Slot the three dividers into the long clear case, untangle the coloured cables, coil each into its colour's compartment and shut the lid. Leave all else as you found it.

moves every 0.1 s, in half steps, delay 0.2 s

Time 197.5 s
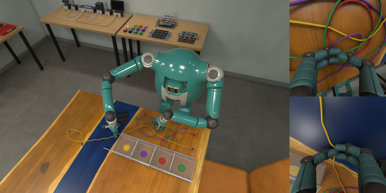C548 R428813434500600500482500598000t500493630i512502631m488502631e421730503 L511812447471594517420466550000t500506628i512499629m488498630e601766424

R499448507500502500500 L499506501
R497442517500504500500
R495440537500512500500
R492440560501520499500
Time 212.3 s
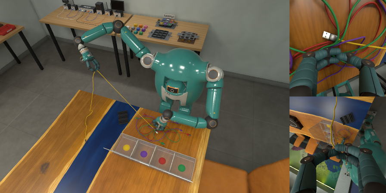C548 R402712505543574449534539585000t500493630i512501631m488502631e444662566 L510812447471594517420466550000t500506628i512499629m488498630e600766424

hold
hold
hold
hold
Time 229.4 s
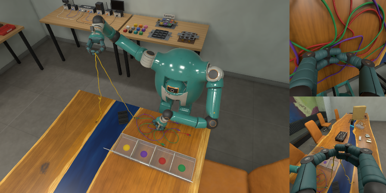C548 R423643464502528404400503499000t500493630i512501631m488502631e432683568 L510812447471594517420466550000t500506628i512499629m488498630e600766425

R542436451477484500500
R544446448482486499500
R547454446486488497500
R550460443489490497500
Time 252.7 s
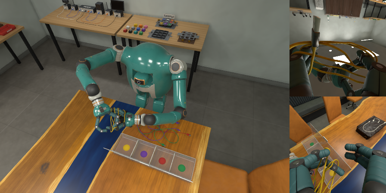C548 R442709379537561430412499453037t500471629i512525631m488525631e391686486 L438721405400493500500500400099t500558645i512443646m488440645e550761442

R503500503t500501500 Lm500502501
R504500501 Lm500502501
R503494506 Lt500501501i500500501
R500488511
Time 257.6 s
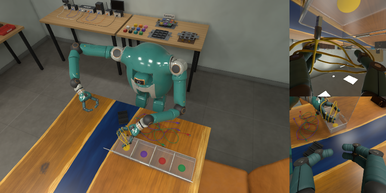C548 R393762455552564444427500432020t500481630i512518631m488518630e358699558 L447785406420549465540500408087t500552646i512447647m488450646e554780464

L514526491515498467500e478478465
L511524491515500467500e473476465
L508518494512500473500
L506512494508500480500
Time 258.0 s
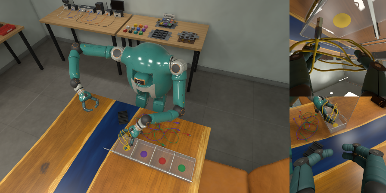C548 R393762455552564444427500432020t500481630i512518631m488518630e358699558 L450791405434570471541500409087t500552646i512447647m488450646e550775457

hold
hold
hold
hold
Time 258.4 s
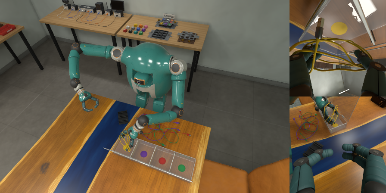C548 R393762455552564444427500432020t500481630i512518631m488518630e358699558 L451793404441576474540500409087t500552646i512447647m488450646e547773454

hold
L500500500501500499500t500499499i500501499m500501500
L500504500503500494500t500495500i500504500m500504501
L499508499503500491500t500493500i500505500m500506500
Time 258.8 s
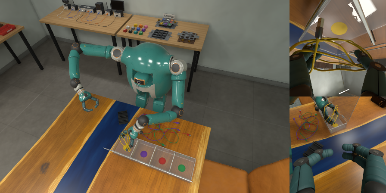C548 R393762455552564444427500432020t500481630i512518631m488518630e358699558 L451793404441577474540500409086t500552646i512447647m488450646e547773454

L499510499504500490500t500494500i500505500
L499510499504500490500t500495500i500504500m500504500
L499510499505500489500t500496500i500504500m500504500
L499510499505500489500t500496500i500504500m500504500
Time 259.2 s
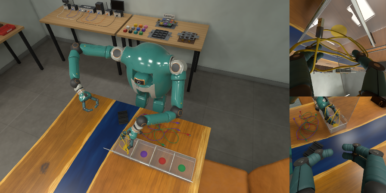C548 R393762455552564444427500432020t500481630i512518631m488518630e358699558 L451795404447581476541500409074t500545646i512452647m488455647e545771452

L499510499504500490500t500496500i500505500m500504500
L499510499504500490500t500495499i500505499m500505498
L499510499505500489500i500504500
L499512499505500489500t500497499i500503500m500503498
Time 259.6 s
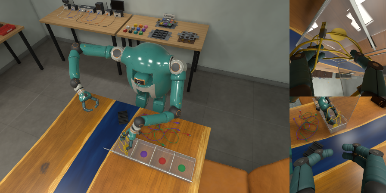C548 R393762455552564444427500432020t500481630i512518631m488518630e358699558 L451798404454586479541500409064t500540646i512458647m488460646e541769450

L499510499507500487500
L497512500510500481500m500501499
L496510499510500479500t500499499i500501500
L496510499510500476500t500505498i500498498m500496498
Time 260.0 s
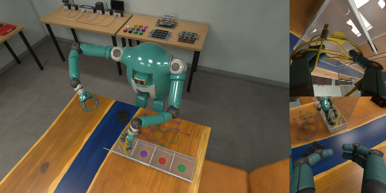C548 R394762455552564444427500432020t500481630i512518631m488518630e358699558 L451800404463592484540500409059t500538645i512460647m488463644e536765447

L497510497511500474500t500500492i500506486m500499493
L496510499511500474500t500501493i500507486m500500493
L497508500510500479500t500498493i500502493m500503493
L500504500505500489500t500499496i500501496m500504494
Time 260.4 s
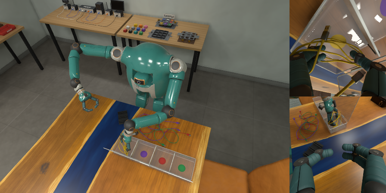C548 R393762455552564444427500432020t500481630i512518631m488518630e358699558 L451803403482598492540500409056t500538639i512467636m488463638e526758444

L501500499t500498497i500500498m500503495
hold
L500500500t500498497
Lt500498500i500501500m500501500
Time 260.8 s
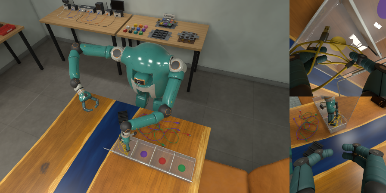C548 R394762455552564444427500432020t500481630i512518631m488518630e358699558 L451803403487599494540500408052t500536634i512467632m488467632e523755443

Lt500498502i500503498m500503498
Lt500500501i500500499m500499500
Lt500500497i500499500
hold
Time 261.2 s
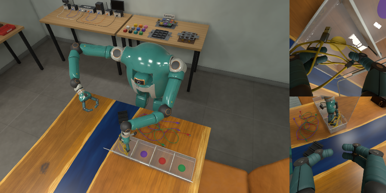C548 R393762455552564444427500432020t500481630i512518631m488518630e358699558 L451804404487599494540500408048t500534634i512469631m488469631e523755443

hold
hold
hold
hold
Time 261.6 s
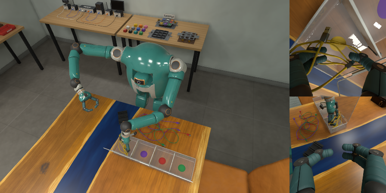C548 R393762455552564444427500432020t500481630i512518631m488518630e358699558 L451804404486599494540500409050t500534631i512467632m488467632e523755443

hold
hold
L500500500501500499500t500495499i500505499m500505499
L500502500501500496500
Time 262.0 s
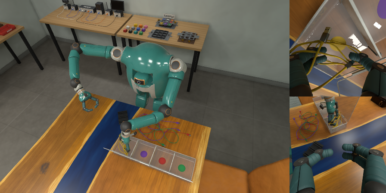C548 R393762455552564444427500432020t500481630i512518631m488518630e358699558 L451804404486599494540500409050t500534631i512467632m488467632e523755443

L500502500503500491500
L497504500505500489500i500505499m500505499
L497504500507500487500t500497499i500501499m500501499
L500504500505500489500t500495499i500502499m500502499
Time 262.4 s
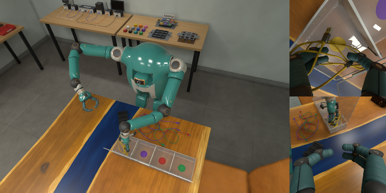C548 R394762455552564444427500432020t500481630i512518631m488518630e358699558 L451804404492600497540500409040t500530630i512472631m488472631e520753443

L500504500504500490500t500499500
Lt500499500i500502500m500502500
L500500500500500497500t500498499i500503499m500503499
Lt500497499
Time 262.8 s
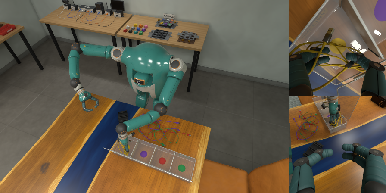C548 R393762455552564444427500432020t500481630i512518631m488518630e358699558 L451805403499600500540500409036t500527629i512474630m488474630e515749443

Lt500501500i500500501m500500501
Lt500501501
hold
hold
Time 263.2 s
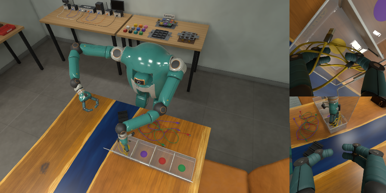C548 R393762455552564444427500432020t500481630i512518631m488518630e358699558 L451805404500600500540500409034t500526629i512475630m488475630e515749443

hold
hold
L500500497t500506500i500494500m500493500
L501500496t500510505i500488506m500486507
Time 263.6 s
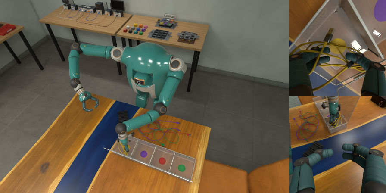C548 R393762455552564444427500432020t500481630i512518631m488518630e358699558 L451805404500600500540500409034t500526629i512475631m488475631e515749443

L501500496t500510506m500484508
L503500494i500493505m500488507
L503500494m500499501
L503500494m500503499
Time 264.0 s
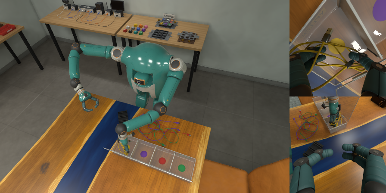C548 R393762455552564444427500432020t500481630i512518631m488518630e358699558 L451805403500600500540500409058t500537635i512464637m488459639e515749442

L503500494m500504498
L503498494
L501488496t500501500
L500476500m500501500
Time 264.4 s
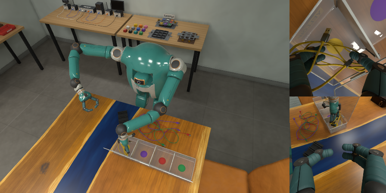C548 R393762455552564444427500432020t500481630i512518631m488518630e358699558 L452805401500600500540500409057t500537636i512463637m488462637e515748442

L500472500
L500472500
L500470500
L500468500
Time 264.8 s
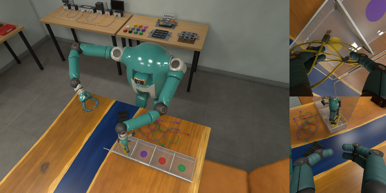C548 R393762455552564444427500432020t500481630i512518631m488518630e358699558 L452800401500600500541500409058t500538636i512463637m488463637e515747441

L500466500
L500462500
L499462501
L500468500
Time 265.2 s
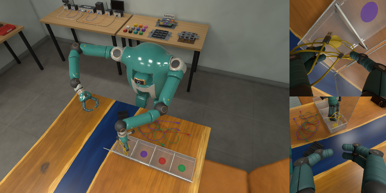C548 R393762455552564444427500432020t500481630i512518631m488518630e358699558 L452792401500600499540500409058t500538636i512463637m488463637e515744439

L500482500
hold
hold
hold
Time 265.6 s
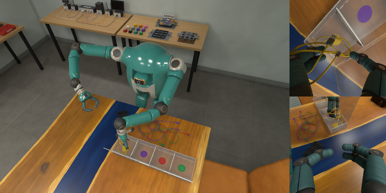C548 R393762455552564444427500432020t500481630i512518631m488518630e358699558 L452787401500600500541500409058t500538636i512463637m488463637e515742439

hold
hold
hold
L503500497500498500500t500502503i500497505m500497505
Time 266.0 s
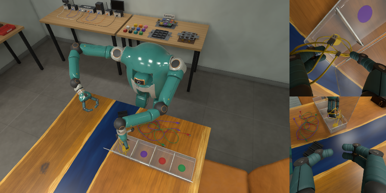C548 R393762455552564444427500432020t500481630i512518631m488518630e358699558 L452787401500600500540500409058t500538636i512463637m488463637e515742439

L504500496499496499500t500510509i500490509m500490509
L504502496497494497500t500518509i500482508m500485508
L504502496494494497500t500523506i500482504m500478505
L504504496491490497500t500517502i500484502
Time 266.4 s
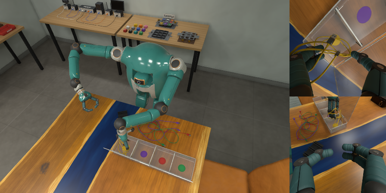C548 R393762455552564444427500432020t500481630i512518631m488518630e358699558 L452788400501600498543498410078t500548644i512452645m488453645e515742439

L506504494490488496500i500490500m500489500
L506506497491488494500
L506506497490486493500
L507506498489484492500
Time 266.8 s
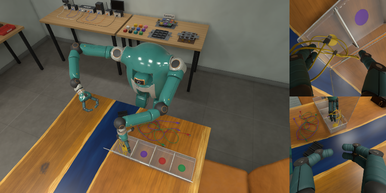C548 R393762455552564444427500432020t500481630i512518631m488518630e358699558 L454788399504600492550491414110t500564646i512437647m488437647e516744439

L507506498489482492500
L507506498489482492500
L506506500489484492500
L506506500489484492500
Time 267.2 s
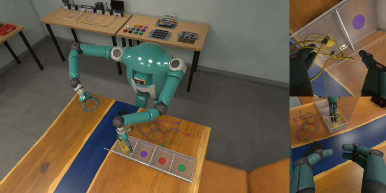C548 R393762455552564444427500432020t500481630i512518631m488518630e358699558 L455790399512598484560480422111t500565646i512436646m488436647e515744440

L504506501490484490500
L504504501490484490500
L506502500490484490500
L504504501493486490500
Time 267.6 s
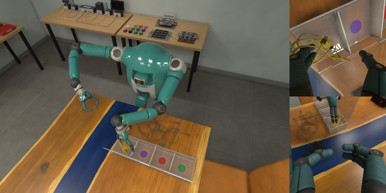C548 R393762455552564444427500432020t500481630i512518631m488518630e358699558 L457791399521595478567470432112t500565646i512436646m488436647e512745441

L504502501494488492500
L504502501494490494500
L503502500494492494500
L501502501496494496500
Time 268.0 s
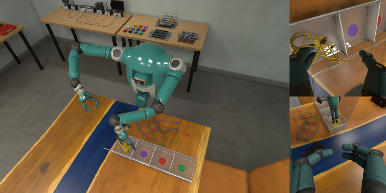C548 R393762455552564444427500432020t500481630i512518631m488518630e358699558 L458791399529593476571462441112t500565646i512436646m488436647e509744443

L499500501499496499500
hold
L500500500
hold
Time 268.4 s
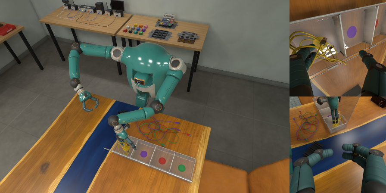C548 R393762455552564444427500432020t500481630i512518631m488518630e358699558 L458792399532592475572460444112t500565646i512436646m488436647e508743443

hold
hold
L503500500501500501500
L503498500504500504500
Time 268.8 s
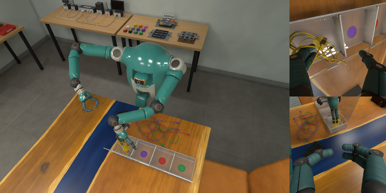C548 R393762455552564444427500432020t500481630i512518631m488518630e358699558 L458792399531592475572460444112t500565646i512436646m488436647e508743443

L506498500507500510500
L508496500510500513500
L508494500513500515500
L508494500514500520500
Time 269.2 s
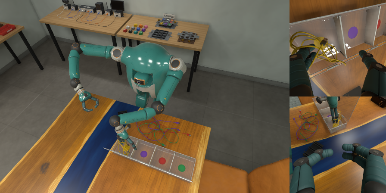C548 R393762455552564444427500432020t500481630i512518631m488518630e358699558 L459791399526595480574467442112t500565646i512436646m488436647e512745442

L510496501516500521500
L513496501516500521500
L510494501516500521500
L507496501516500518500
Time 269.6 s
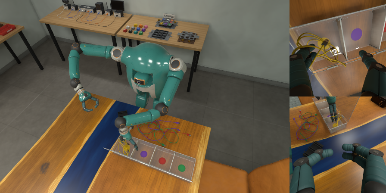C548 R393762455552564444427500432020t500481630i512518631m488518630e358699558 L461790400511599491578486439112t500565646i512436646m488436647e519748440

L506496503514500517500
L507498501512500514500
L504498501509500511500
L501498501504500507500
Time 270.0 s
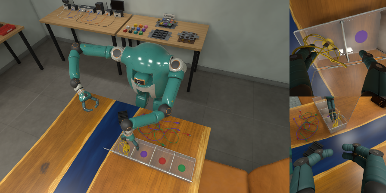C548 R393762455552564444427500432020t500481630i512518631m488518630e358699558 L462789400498600502579503439112t500565646i512436646m488436647e523750439

L501500501503500503500
hold
hold
hold
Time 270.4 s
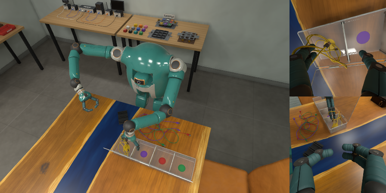C548 R393762455552564444427500432020t500481630i512518631m488518630e358699558 L462789401494600504579507439112t500565646i512436646m488436647e524751440

hold
hold
hold
hold
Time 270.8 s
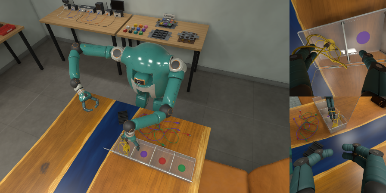C548 R393762455552564444427500432020t500481630i512518631m488518630e358699558 L462789401495600504579507439112t500565646i512436646m488436647e524751440

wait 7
L501502499501498501500t500505500i500496500m500496500
L506502497503496506500t500510500i500490500m500490500
L506504497506494508500
L506506497509490511500
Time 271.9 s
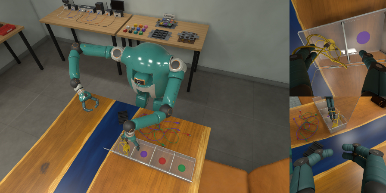C548 R393762455552564444427500432020t500481630i512518631m488518630e358699558 L463789400494600505579508439117t500568646i512434646m488434647e525751440

L506508500510486515500
L506508503510486518500
L504508504510484518500
L501510504512484520500
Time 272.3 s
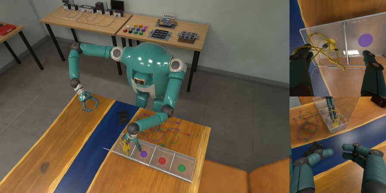C548 R393762455552564444427500432020t500481630i512518631m488518630e358699558 L464791400483598511583520447126t500575645i512426646m488426646e529755441

L499510504512484520500
L497508506509486520500
L496508507507488518500
L497508506506490514500
